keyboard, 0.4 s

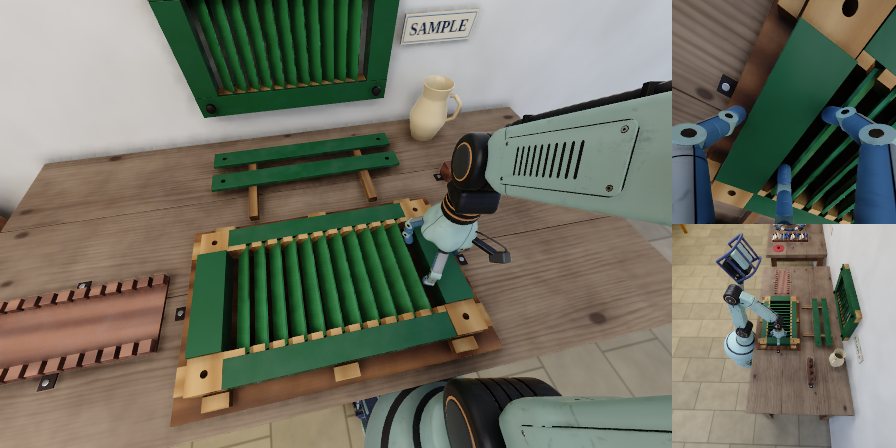R 200 474 237, 0 100 -3, -98 0 -21, 95, tips 0 -56 147, 48 28 146, -47 28 147. Base. Head -11 56. Camera 517, 0 83 56, 100 0 0

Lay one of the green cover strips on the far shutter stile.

> a3 r33 w16 q1 x1
